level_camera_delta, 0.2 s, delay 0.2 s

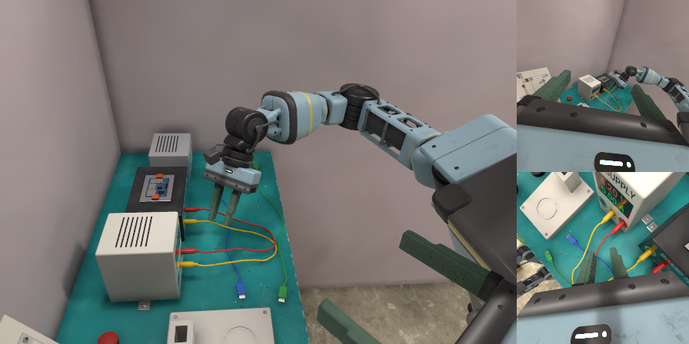R -56 575 586, -24 85 -47, -90 -1 44, 26. L 116 262 199, -65 7 75, 75 1 66, 110. Base. Camera 1469, 3 61 79, 100 -5 0

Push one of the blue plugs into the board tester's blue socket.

R525505459501446498500 L500500500 B500500500
